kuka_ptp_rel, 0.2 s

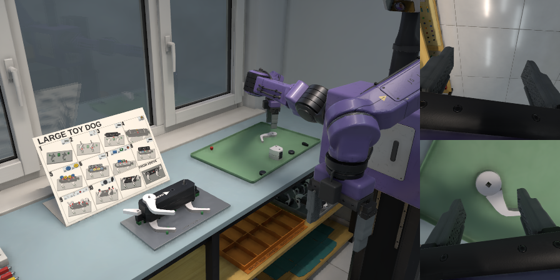R joints 144 88 -128 65 109 -92 -96, -227 -711 790, 1 1 -100, 49 87 1, 72. L joints 161 1 16 97 15 -77 39, 491 150 1017, 0 0 -100, 0 100 0, 94. Torso joints 657. Base. Camera 1026 476 1461, -54 -73 -41, -80 60 -1

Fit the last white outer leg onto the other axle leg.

R: PTP_REL {A1 -0.11, A2 0.31, A3 0.09, A4 -0.44, A5 0.12, A6 0.00, A7 0.22}
L: PTP_REL {A1 0.12, A2 -0.06, A3 0.06, A4 0.08, A5 0.03, A6 -0.01, A7 0.08}
